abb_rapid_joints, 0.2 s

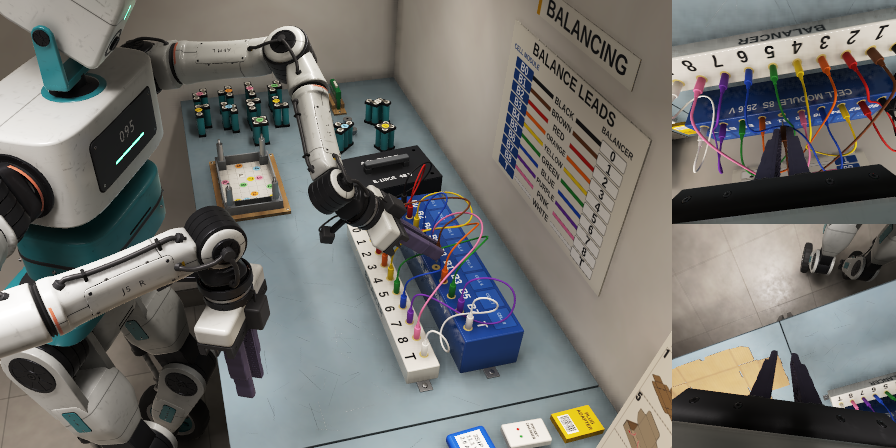R joints 112 60 -102 106 99 -91 45, 459 -300 192, 9 0 -100, 0 100 0, 24. L joints 103 6 -120 77 59 -76 109, 667 114 134, 67 36 -65, -47 88 2, 10. Torso joints 357. Base. Camera 730 -879 982, -19 75 -63, 97 25 0
T_ROB_R: MoveAbsJ [112.1,59.7,-101.5,105.8,99.0,-90.8,45.2], vmax, fine, tool0;
T_ROB_R: g_MoveTo 24.5;
T_ROB_L: MoveAbsJ [102.6,6.5,-120.1,77.5,58.6,-76.0,108.8], vmax, fine, tool0;
T_ROB_L: g_MoveTo 10.5;
Set_torso [356.9];
Set_base [0.0,0.0,0.0];

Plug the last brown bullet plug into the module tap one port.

T_ROB_L: MoveAbsJ [102.0,6.4,-120.1,77.3,58.2,-75.8,109.0], vmax, fine, tool0;
T_ROB_L: g_MoveTo 1.1;
